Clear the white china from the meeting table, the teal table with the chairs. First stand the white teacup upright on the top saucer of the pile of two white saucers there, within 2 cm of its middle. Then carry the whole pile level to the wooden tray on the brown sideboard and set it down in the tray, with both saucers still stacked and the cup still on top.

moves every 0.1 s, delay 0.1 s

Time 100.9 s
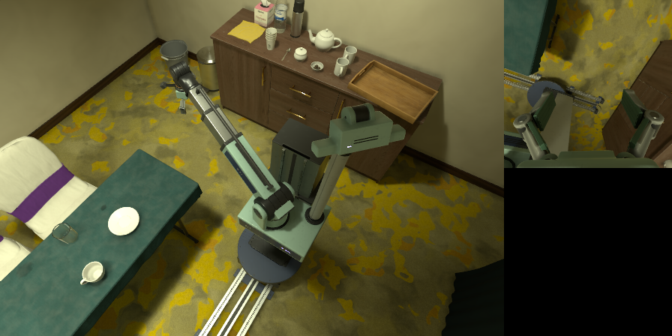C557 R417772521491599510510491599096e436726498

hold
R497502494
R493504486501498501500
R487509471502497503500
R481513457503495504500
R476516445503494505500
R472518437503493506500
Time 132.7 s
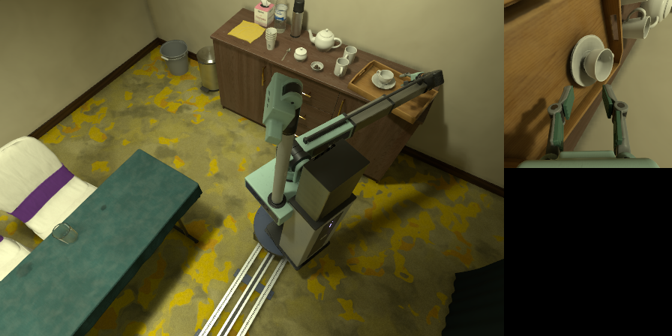C557 R726805604472569567473427563065e720768554

R501484497497500499531
hold
R500498500
hold
hold
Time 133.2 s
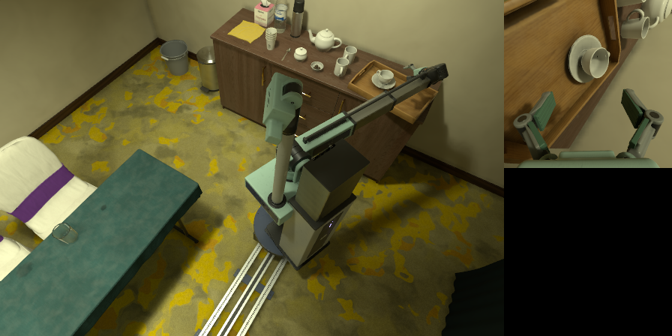C557 R726801603473571565473429565096e720764554

hold
hold
hold
hold
hold
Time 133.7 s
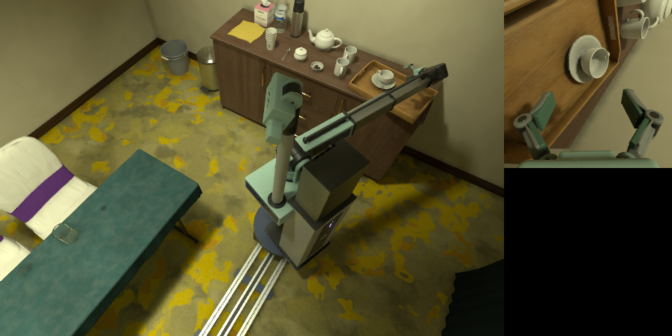C557 R726801604473571565473429565096e720764554

done
